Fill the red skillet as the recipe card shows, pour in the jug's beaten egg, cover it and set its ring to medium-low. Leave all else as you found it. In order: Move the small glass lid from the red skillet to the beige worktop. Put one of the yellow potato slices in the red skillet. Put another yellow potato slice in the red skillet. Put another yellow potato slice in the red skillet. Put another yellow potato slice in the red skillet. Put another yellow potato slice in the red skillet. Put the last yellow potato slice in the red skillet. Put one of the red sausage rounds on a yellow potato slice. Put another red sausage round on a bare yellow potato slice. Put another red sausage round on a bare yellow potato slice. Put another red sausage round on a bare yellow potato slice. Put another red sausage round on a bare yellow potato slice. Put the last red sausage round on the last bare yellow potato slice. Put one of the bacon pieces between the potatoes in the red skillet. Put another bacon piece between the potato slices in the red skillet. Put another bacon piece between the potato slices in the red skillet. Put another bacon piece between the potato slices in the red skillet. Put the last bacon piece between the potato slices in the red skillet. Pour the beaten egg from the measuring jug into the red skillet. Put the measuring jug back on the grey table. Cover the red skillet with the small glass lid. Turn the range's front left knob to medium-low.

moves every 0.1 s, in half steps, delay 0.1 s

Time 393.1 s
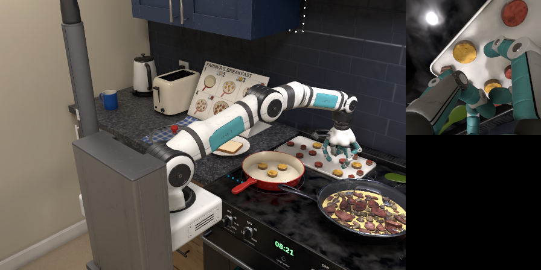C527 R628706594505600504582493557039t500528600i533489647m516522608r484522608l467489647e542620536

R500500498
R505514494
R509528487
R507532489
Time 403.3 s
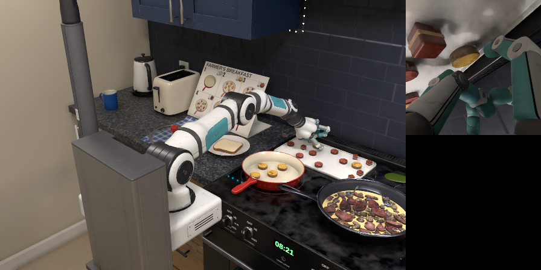C527 R623715651565572524568431524039t500528600i533489647m516522608r484522608l467489647e525635559

hold
hold
hold
hold
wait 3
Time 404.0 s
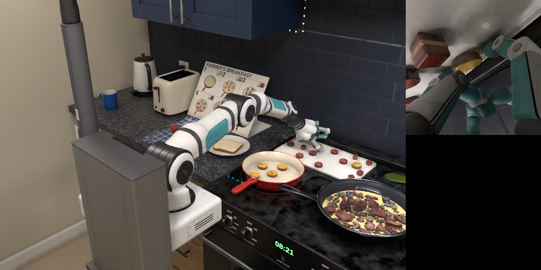C527 R623716651565572524568431524039t500528600i533489647m516522608r484522608l467489647e525635559

Ri492503500l508503500
hold
hold
Ri497501500
Ri497500500l503501500
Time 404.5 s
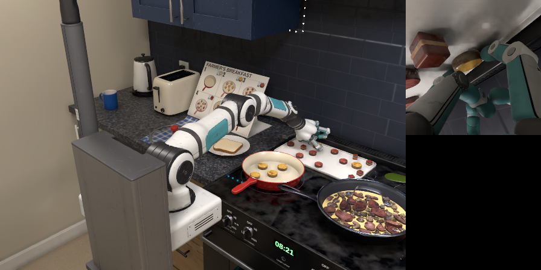C527 R623716651565572524568431524039t500528600i527492647m516522608r484522608l473492647e525635559

Ri496500499l504501499
Ri495500498l506501498
Ri494500498l506500498
Ri493500497l507500497
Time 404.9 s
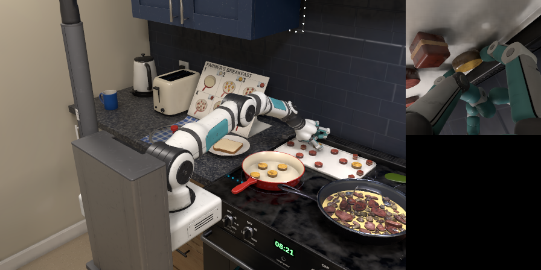C527 R623716651565572524568431524039t500528600i526492647m516522608r484522608l474492647e525635559

hold
hold
R500462496500502500500
R497428492500506500500
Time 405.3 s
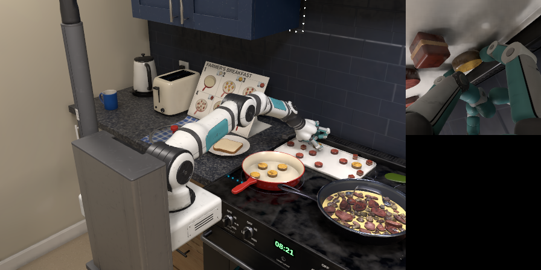C527 R624713651565572523568431524039t500528600i525491647m516522608r484522608l475492647e525633558

R486410479500514502500
R475418462498524502500
R461446441498530502500
R449480422498532502500
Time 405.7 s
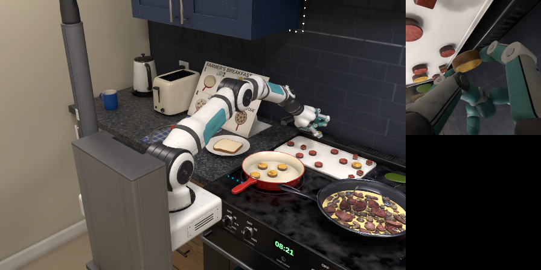C527 R618697643567573512572431513039t500528600i525491647m516522608r484522608l475492647e520616556

R444494412500536502500
R440498409500538502500
R440500409498538500500
R442500409498538500500
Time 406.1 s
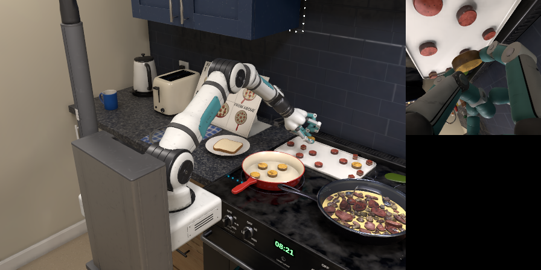C527 R606696623568573494573432493039t500528600i525491647m516522608r484522608l475492647e514601552

R442500411498540500500
R440498411498540500500
R440498411498538500500
R442500409498536500500
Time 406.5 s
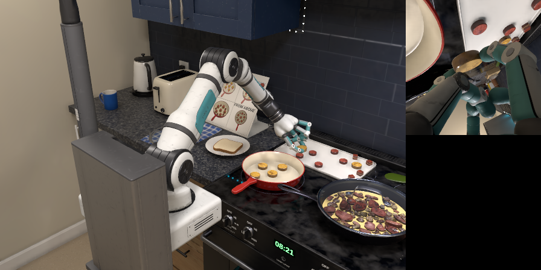C527 R592696603564573475568431473039t500528600i525491647m516522608r484522608l475492647e509591548

R444502412498532500500
R449504420498528498500
R461520439498522498500
R474534458500514500500
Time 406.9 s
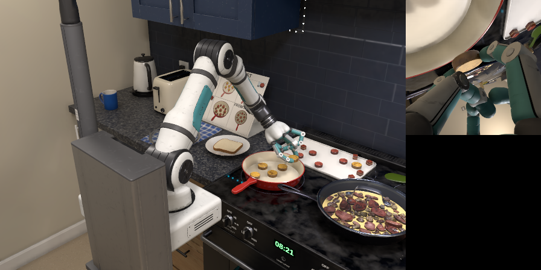C527 R581698587559572462560430460039t500528600i525491647m516522608r484522608l475492647e505586544

R486528477500508502500
hold
hold
hold
R500514498
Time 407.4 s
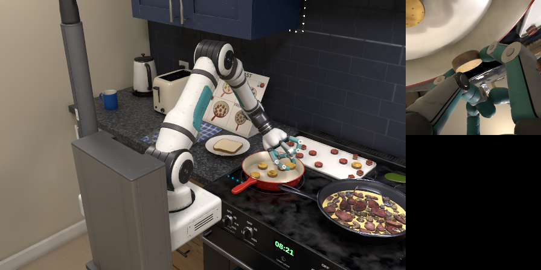C527 R580702584557572460559431458039t500528600i525491647m516522608r484522608l475492647e506587545

R500532500
R502538500
R500532498
R500528496
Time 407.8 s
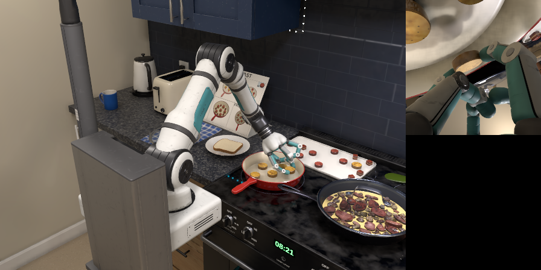C527 R580709584557572460559431459039t500528600i525491647m516522608r484522608l475492647e508591548

R500524498
R500522498
R500516498
R500508496
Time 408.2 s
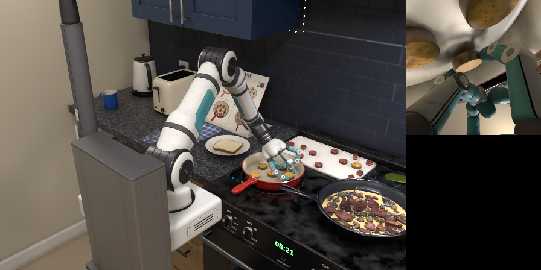C527 R580714584557572460559431459039t500528600i525491647m516522608r484522608l475492647e509594550

hold
hold
hold
R500498498i509497500l491497500
Ri508497499l492497499
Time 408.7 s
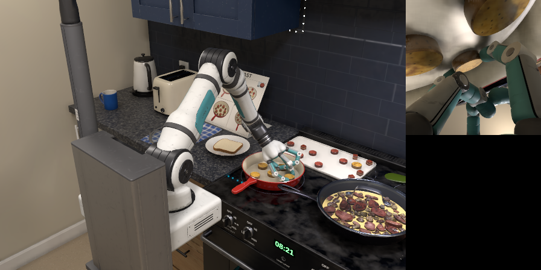C527 R580715584557572460559431458039t500528600i525491647m516522608r484522608l475492647e509594550

Ri507498498l493498498
Ri504499500l496499500
Ri501500501l499500501
hold
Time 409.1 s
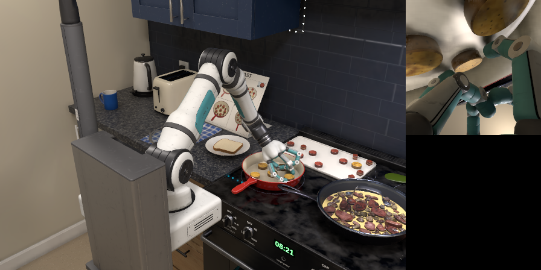C527 R580715584557572460559431458039t500528600i533489646m516522608r484522608l467489646e509594550

hold
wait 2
R500464498500500498500
R504432500
R520420504500494500500
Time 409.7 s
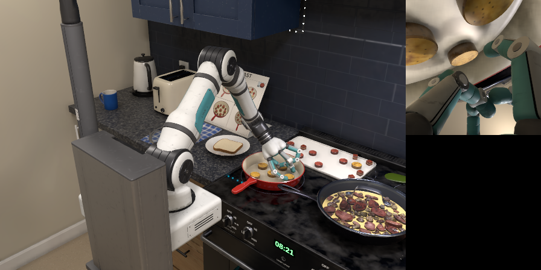C527 R580708585557572460558430459039t500528600i533489646m516522608r484522608l467489646e507590548

R545428514500488500500
R570456524500484500500
R589484533498484500500
R595498536498482500500
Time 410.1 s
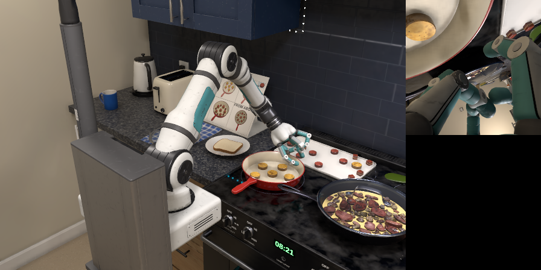C527 R592698589560572466562430464039t500528600i533489646m516522608r484522608l467489646e509588544

R595500534500480500500
R595500534502480498500
R595500534502480498500
R595502534502478500500
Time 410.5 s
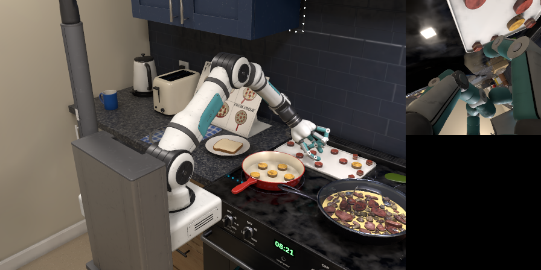C527 R616698599565572475567430475039t500528600i533489646m516522608r484522608l467489646e520600547

R595504534502480500500
R589512533502482498500
R581522529500484498500
R566528525500486498500
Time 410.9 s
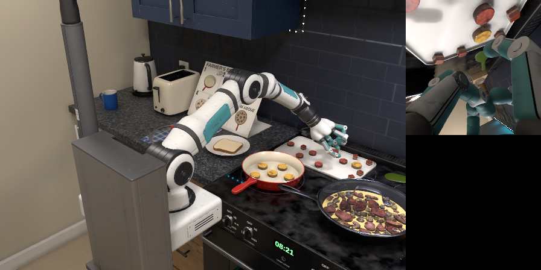C527 R636701607568572484570430485039t500528600i533489646m516522608r484522608l467489646e529616549

R554526518502490498500
R529514510502494500500
R508504501
hold
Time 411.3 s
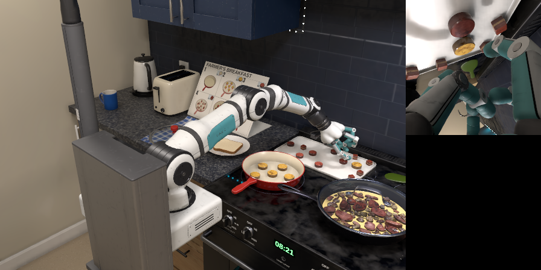C527 R643705610568572487571431488039t500528600i533489646m516522608r484522608l467489646e533625550

hold
R517506489502500498500
R534514479
R536520477502500500500
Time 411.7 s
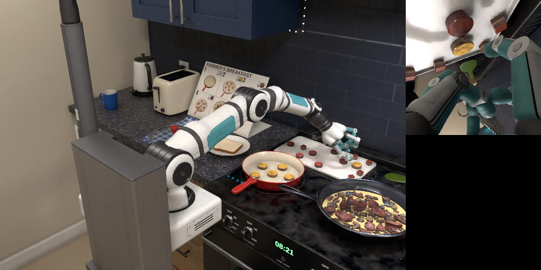C527 R647707608569571487570430487039t500528600i533489646m516522608r484522608l467489646e535629549

R531522481
R521524486
R511526493
R504524496
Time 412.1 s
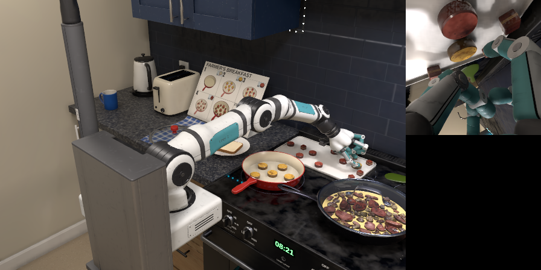C527 R652712606569572488570430487039t500528600i533489646m516522608r484522608l467489646e537636548

R500520496
R498508496
R498502496
hold
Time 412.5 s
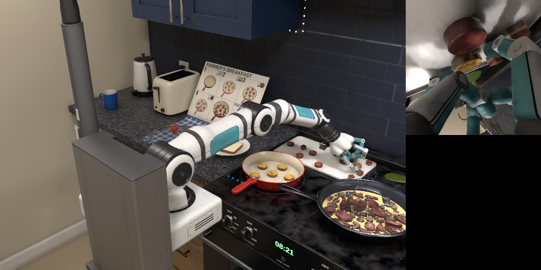C527 R653715606569571488570430487039t500528600i533489646m516522608r484522608l467489646e537638548

hold
Ri492503500l508503500
hold
hold
Rl503501500
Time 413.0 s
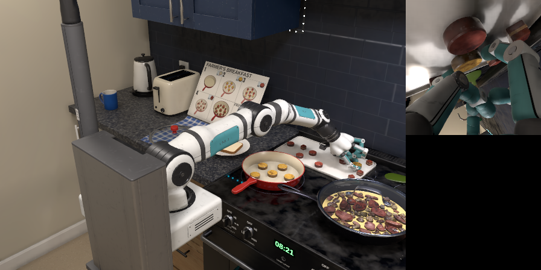C527 R653715606569571488570430487039t500528600i527492647m516522608r484522608l473492647e537638548

Ri497501500l503500500
Ri496501499l504501499
Ri495501499l505501499
Ri494501498l506501498
Ri493501498
Ri493500497l506500497
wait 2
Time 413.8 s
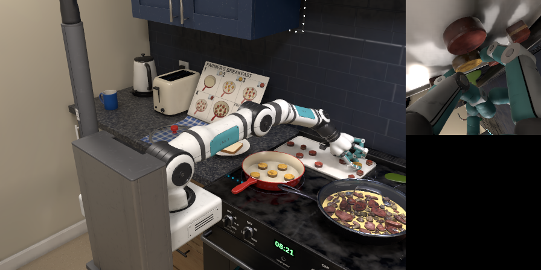C527 R653715606569571488570430487039t500528600i525492647m516522608r484522608l474492647e537638548

R498466498
R496432496500504500500
R483414491500512502500
R467420487498518502500
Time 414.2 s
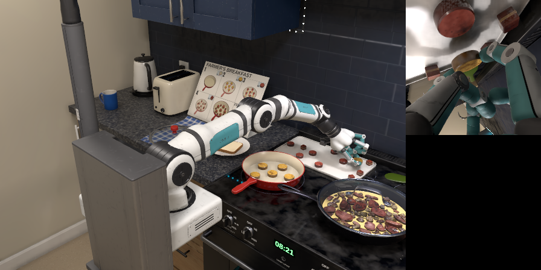C527 R652706605568572486570430485039t500528600i525492647m516522608r484522608l474492647e536630547

R442444481500522502500
R419476473500526502500
R409492466500528502500
R405498466500528502500
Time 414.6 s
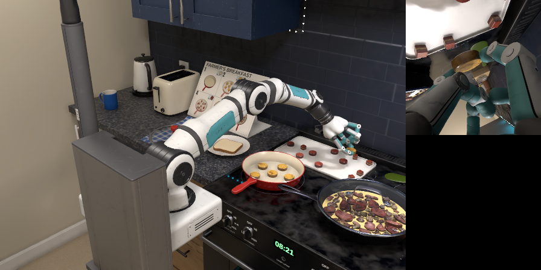C527 R638697601564572475567431473039t500528600i525492647m516522608r484522608l474492647e529613548

R405498466500530502500
R405498466500530502500
R405500466500530502500
R405500466498532502500
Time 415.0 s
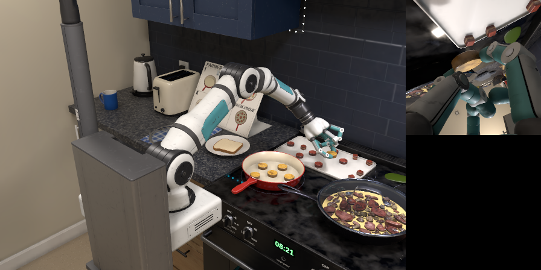C527 R617696593557573463560432459039t500528600i525492647m516522608r484522608l474492647e521602547

R405500468498532502500
R405500468500532502500
R405498466500532500500
R405498466498530500500
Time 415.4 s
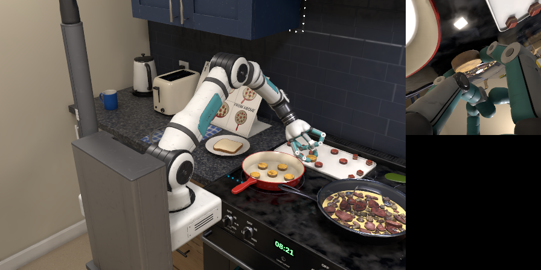C527 R598696587548573452551432447039t500528600i525492647m516522608r484522608l474492647e516597547

R405500468498528502500
R407500468498528502500
R411500467498524500500
R419506471498520500500
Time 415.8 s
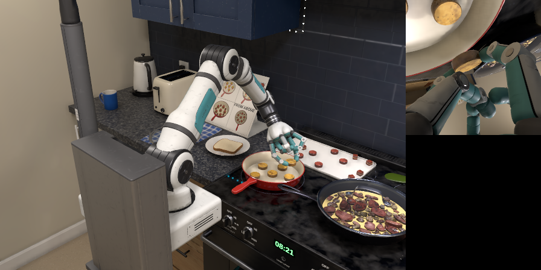C527 R574696579536572441537431438039t500528600i525492647m516522608r484522608l474492647e507589546

R438520477498516500500
R459534485500512502500
R481526492
R496508494500502500500
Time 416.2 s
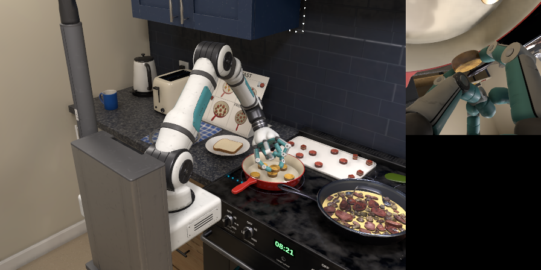C527 R562702575530572437531431435039t500528600i525492647m516522608r484522608l474492647e506589547

hold
hold
R498516500
R498532500500502502500
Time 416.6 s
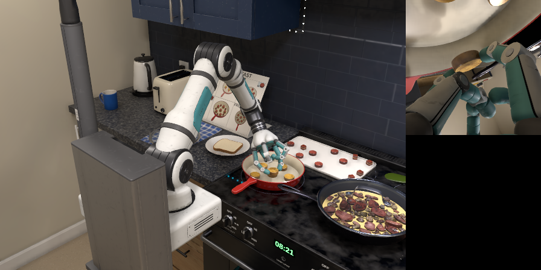C527 R562702575530572437530431435039t500528600i525492647m516522608r484522608l474492647e506590548

R500536500
R502532498
R500530496
R500524496
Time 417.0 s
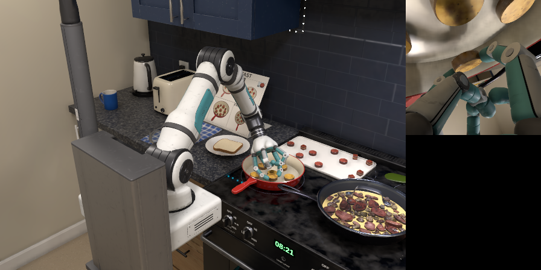C527 R562710575528572437530431435039t500528600i525492647m516522608r484522608l474492647e508595551

R500520498
R500516498
R500508498
hold
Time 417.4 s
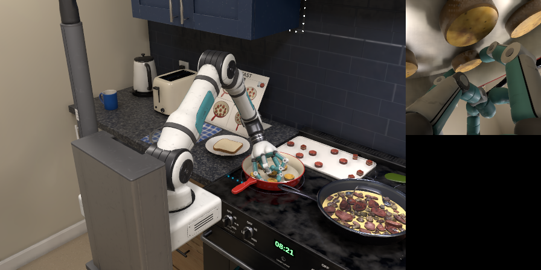C527 R561715575528572437530431435039t500528600i525492647m516522608r484522608l474492647e508597552

R500498498
hold
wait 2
Ri508497499l491497500
Ri507498499l492497499
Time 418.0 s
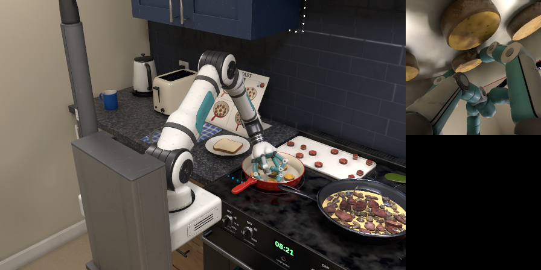C527 R561715575528572437530431435039t500528600i526491646m516522608r484522608l473491646e508597552

Ri507498498l493498498
Ri506498500l496499500
Ri503499501l499500501
Ri501500502
